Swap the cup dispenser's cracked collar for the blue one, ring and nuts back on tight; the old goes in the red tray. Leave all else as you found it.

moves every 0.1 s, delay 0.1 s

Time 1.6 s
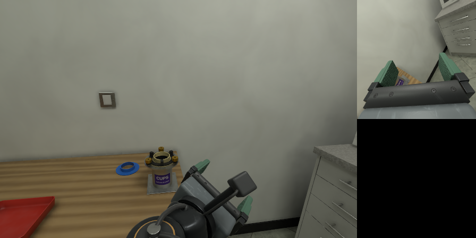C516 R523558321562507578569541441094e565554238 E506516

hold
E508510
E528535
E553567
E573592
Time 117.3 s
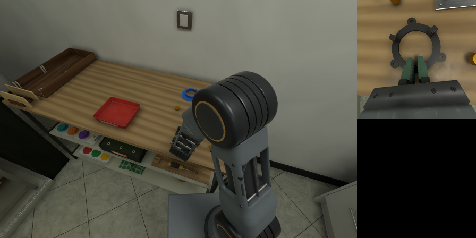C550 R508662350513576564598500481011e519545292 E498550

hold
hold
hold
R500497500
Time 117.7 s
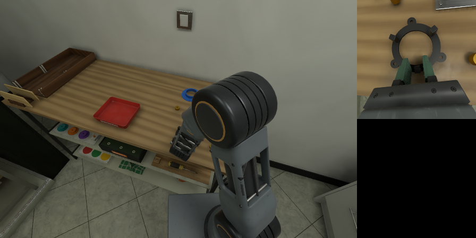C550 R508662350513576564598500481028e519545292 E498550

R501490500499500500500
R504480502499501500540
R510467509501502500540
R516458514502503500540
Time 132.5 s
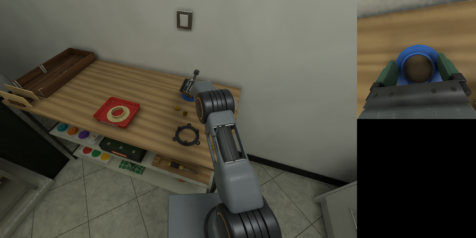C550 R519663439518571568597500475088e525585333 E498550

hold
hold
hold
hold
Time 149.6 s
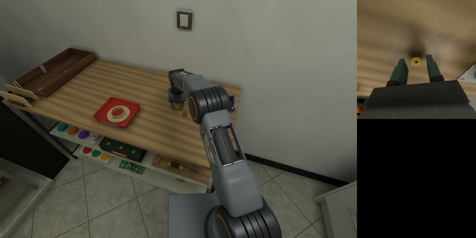C550 R496662404500600500600500507044e519579329 E498550

hold
hold
R500499500500500500471
hold
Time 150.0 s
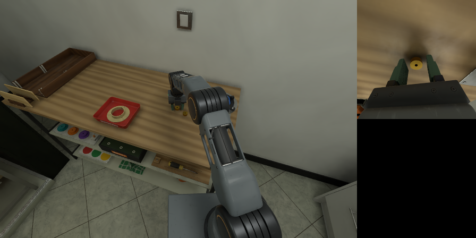C550 R496664405500600500600500507044e519580329 E498550

hold
hold
hold
hold
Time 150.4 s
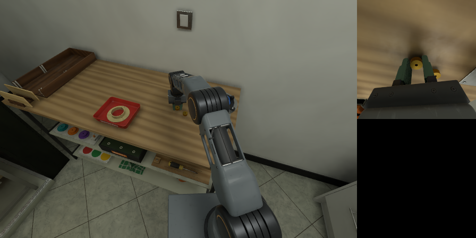C550 R496664405500600500600500507027e519581329 E498550

hold
hold
R502490500500501500500
R505479500500504500500
R512467500500512500500
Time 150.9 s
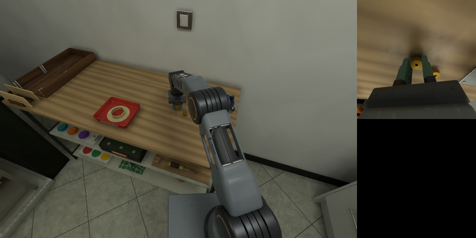C550 R497662404500600500600500507025e519580329 E498550

R519460499500519500500
R524455499500522500500
R525455499499522500500
R524456499499523501500
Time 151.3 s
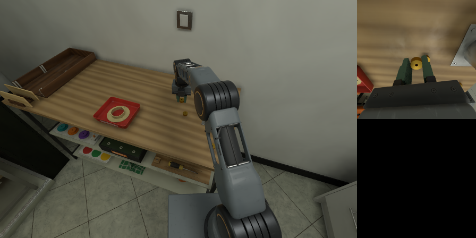C550 R504646405500600500598500483025e523571325 E498550

R524456499500523501500
R528458499500525500500
R532461499500526500500
R538468500500528500500
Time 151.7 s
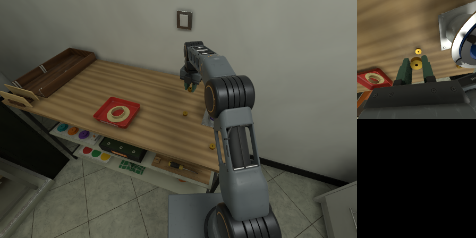C550 R514627404500600500586500450025e529565321 E498550

R542474499500529500500
R546484499499529500500
R549492499500529500500
R550500500500531500500
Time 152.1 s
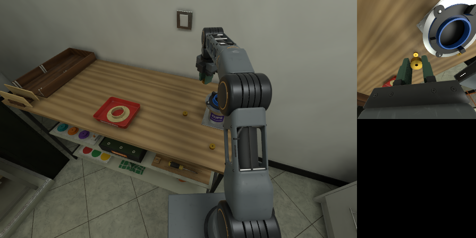C550 R532616404500600500558500418025e536562319 E498550

R548506500500532500500
R538518500500528500500
R526528500500521500500
R513528500500511500500
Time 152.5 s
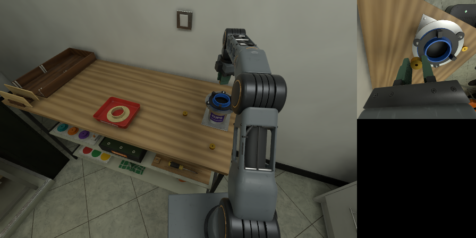C550 R552619404500600500516500401025e544562320 E498550

R504520500
R500510500
hold
R500500500
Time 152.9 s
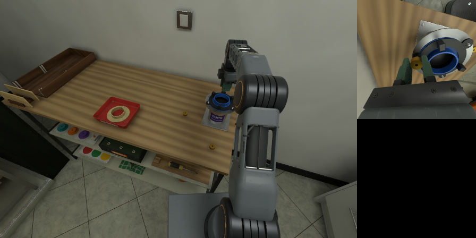C550 R555628404500600500506500400025e546564321 E498550

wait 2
R500501500
R500503500
R500504500
R500503500
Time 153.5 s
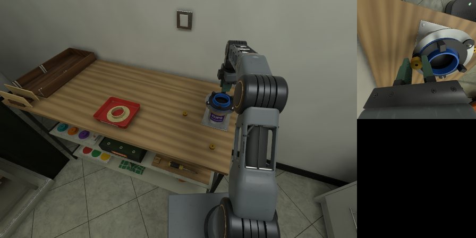C550 R555628404500600500507500400025e546564321 E498550

R500503500
R499503500
R499502500
hold
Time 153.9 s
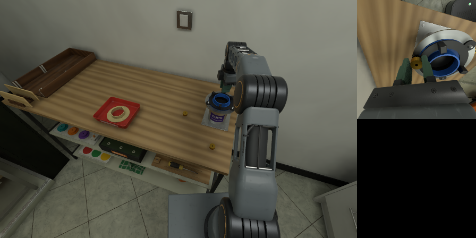C550 R555630404500600500507500400025e546564321 E498550

hold
R499502500501524501500
R499502500501548501500
R499502500501557501500
R499502500501557501500
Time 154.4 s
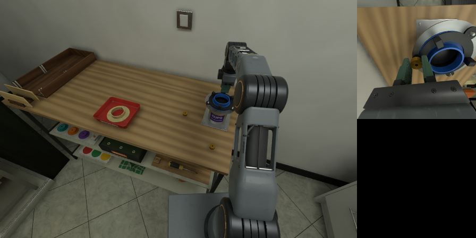C550 R555630404500600500473500404025e546564321 E498550

R499502501501557502500
R499502501501558502500
R500502501501558502500
R500502501500558502500
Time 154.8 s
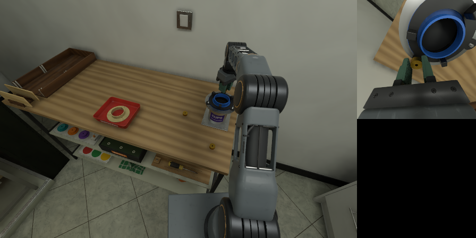C550 R555630404500600500410500456025e546564321 E498550

R500502501500558502500
R500502501500558502500
R500502501501558501500
R500502501501558501500
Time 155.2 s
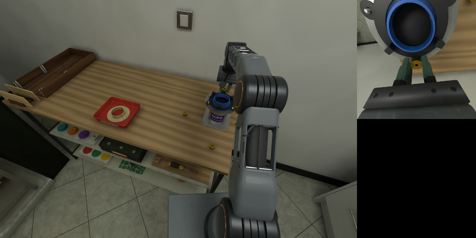C550 R555630404500600500408500538025e546564321 E498550

R500502501501558502500
R500502501501558502500
R500502501501558502500
R500502501501558501500
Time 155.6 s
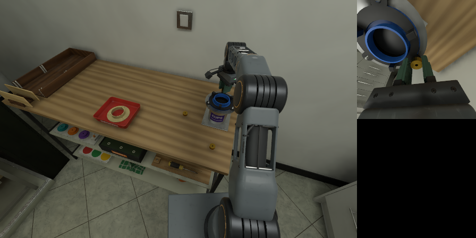C550 R555630404500600499468501595025e546564321 E498550

R501502500501558501500
R501502500502558501500
R501502500502558501500
R501502500501558501500
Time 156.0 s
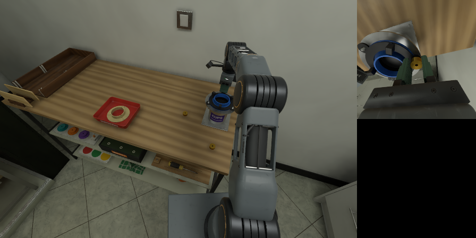C550 R555630404500600500550500587025e546564321 E498550

R500502500500558501500
R500502500500554501500
R500502500500534501500
R500502500500513501500
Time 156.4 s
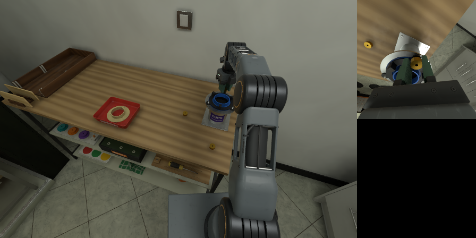C550 R555630404500600500598500522025e546564321 E498550

hold
hold
R500501499500499500510
R500499499500495500508
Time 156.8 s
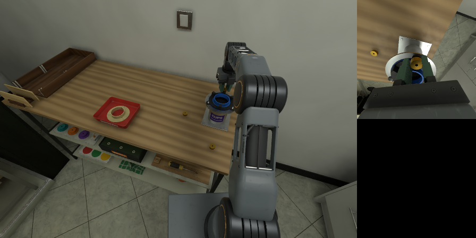C550 R555630404501600500599499511025e546564321 E498550

R500499499500476500500
R500499499499456500500
R500499500499446499500
R500501501500444499500
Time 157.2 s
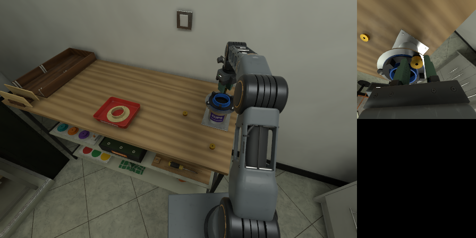C550 R555630404500600500585500552033e546563321 E498550

R500500500500444499500
R501500500500444499500
R500500500499444499500
R500500500499444499500
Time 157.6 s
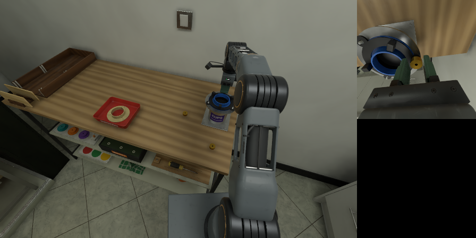C550 R555630404500600500518500598033e546563321 E498550

R500500500500444499500
R500500500500444499500
R500500500500444499500
R500500500499444499500
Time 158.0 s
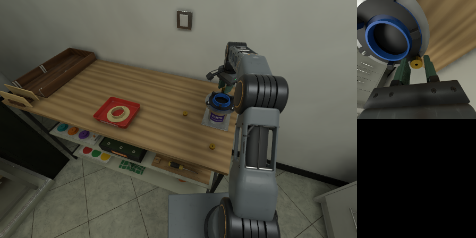C550 R555630404500600500448500586033e546563321 E498550

R500500500499444499500
R500500500500444499500
R500500500500444499500
R500500500500444499500
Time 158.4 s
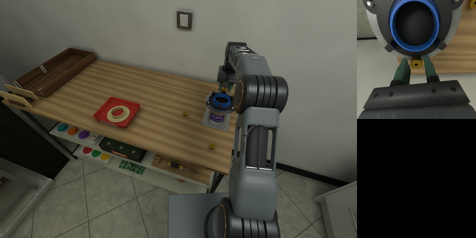C550 R555630404499600500400499509033e546564321 E498550

R500500500500444498500
R500500500500444498500
R500499500499443499500
R500500500499444499500
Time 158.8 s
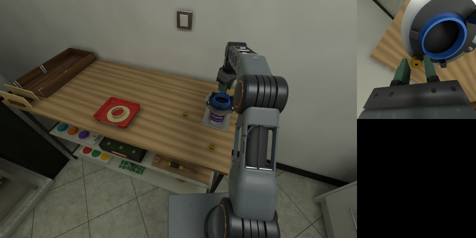C550 R555630404500600500427500432033e546563321 E498550

R501500500500444499500
R500500500500444499500
R500500500500444499500
R500500500499444499500
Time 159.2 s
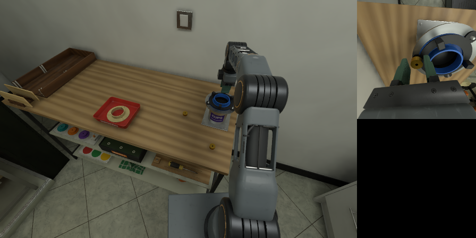C550 R555630404500600500501500400033e546564321 E498550

R500500500500444499500
R500500500500444499500
R500500500500444499500
R500500500500448499484
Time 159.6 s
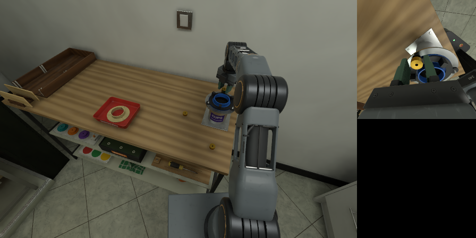C550 R555630404500600500575500433033e546564321 E498550

R500500500500468499500
R500499500500494499500
R500500500500524500500
R500500500500548501500
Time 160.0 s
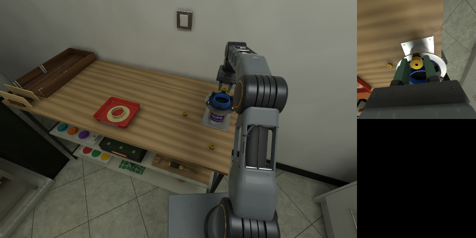C550 R555630404500600500592500460032e546564321 E498550

R500500500500558502500
R500500500501560501500
R500500500501561501500
R500500500501561501500
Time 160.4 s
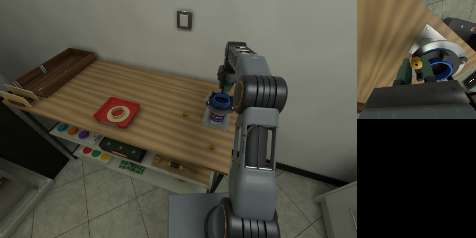C550 R555630404501600499531499405026e546564321 E498550

R500500500501560502500
R500500500501560501500
R500500500501561501500
R500500500501561501500
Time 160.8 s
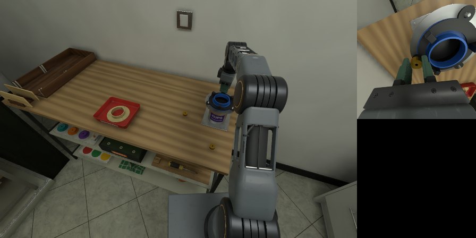C550 R555630404500600499445499417026e546564321 E498550

R500500501501560501500
R500500501501560501500
R500500501501560501500
R500501501501561501500
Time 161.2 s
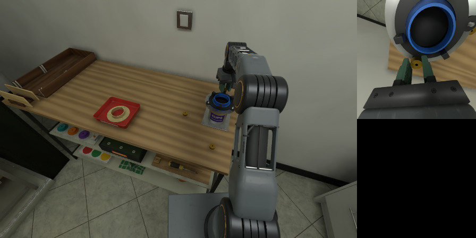C550 R555630404500600500400500491026e546564321 E498550

R500501501501561502500
R500500501501560502500
R500500501501560502500
R501500501501560502500
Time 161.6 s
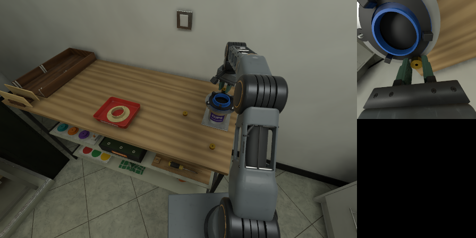C550 R555630404500600500431501572026e546564321 E498550

R501500501501560501500
R501500501501561501500
R501500500502561501500
R501500500502561501500
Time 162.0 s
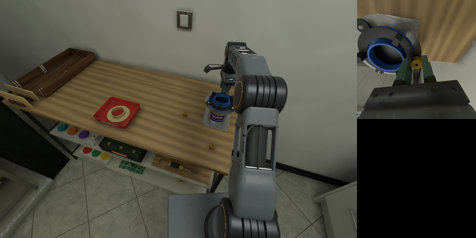C550 R555630404500600499514501599026e546564321 E498550

R501500500501560501500
R501500500501560501500
R501500500500560501500
R500500500500557501500
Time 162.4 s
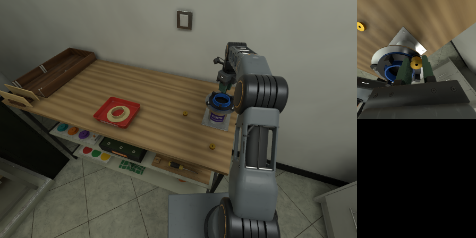C550 R555630404500600500586500551026e546564321 E498550

R500500500500536500500
R500500500500513500500
hold
hold
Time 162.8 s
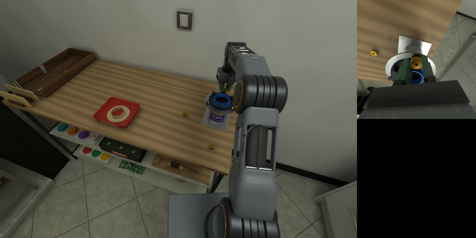C550 R555630404501600500599499511026e546564321 E498550

R501500500500499500510
R501500500500494500508
R501499500500475500500
R500499500500456499500
R499500500500446499500
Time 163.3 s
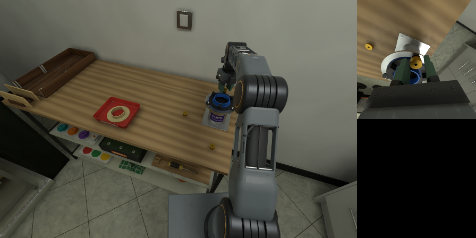C550 R555630404500600500594500535034e546564321 E498550

R499500500499444499500
R500500500499444499500
R500500500500444499500
R500500500500444499500
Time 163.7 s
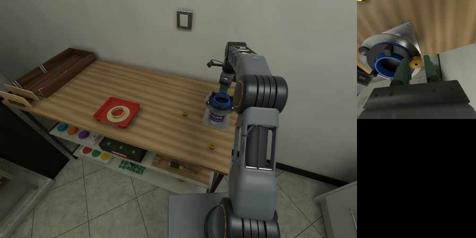C550 R555630404500600500538500593034e546564321 E498550

R500500500499444499500
R500500500499444499500
R500500500500444499500
R500500500500444499500
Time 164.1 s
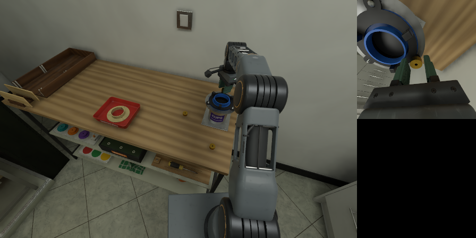C550 R555630404500600500466500594034e546564321 E498550

R500500500499444499500
R500500500499444499500
R500500500500444499500
R500500500500444499500
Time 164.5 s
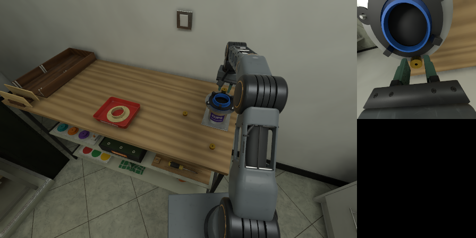C550 R555630404500600500408500538034e546564321 E498550

R500500500500444499500
R500500500500444499500
R500500499500444499500
R500500500499444498500
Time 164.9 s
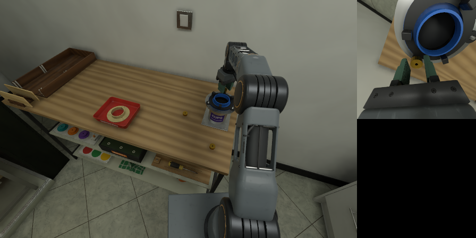C550 R555630404499600500414500448034e546564321 E498550

R500500500499444498500
R500500500500444499500
R500499500500444499500
R501500500500444499500
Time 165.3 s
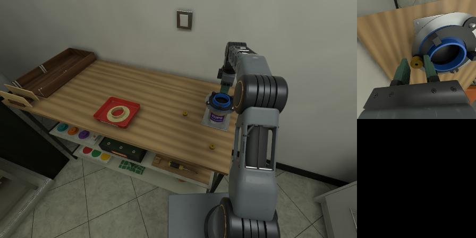C550 R555630404500600500481500402034e546564321 E498550

R500501500499444499500
R500500500499444499500
R500499500500444499500
R500500500500444499500
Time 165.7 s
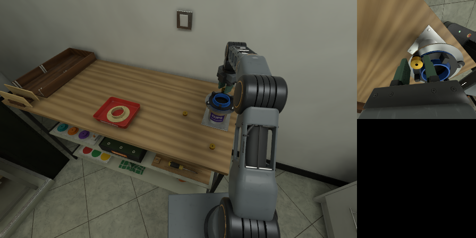C550 R555630404500600499551500414034e546564321 E498550

R500500500500448499483
R500500500500468499500
R500500500500494500500
R500500500500524501500
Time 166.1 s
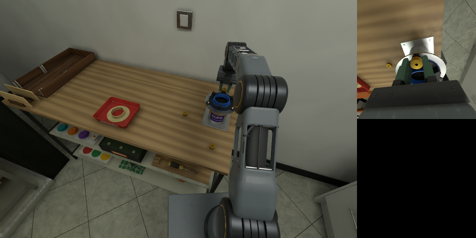C550 R555630404500600500594500466027e546564321 E498550

R500500500500548501500
R500500500501559501500
R500500500501560501500
R500500500501560502500
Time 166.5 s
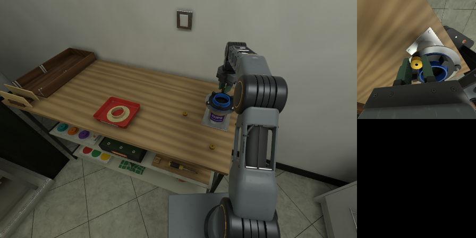C550 R555630404500600500560499420025e546564321 E498550

R500500500501561502500
R500500500501561501500
R500500500501560501500
R500500500501560501500
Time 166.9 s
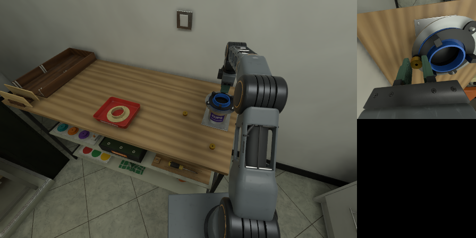C550 R555630404500600499465499406025e546564321 E498550

R500500500501561501500
R500500501501561501500
R500500501501560501500
R500500501501560502500
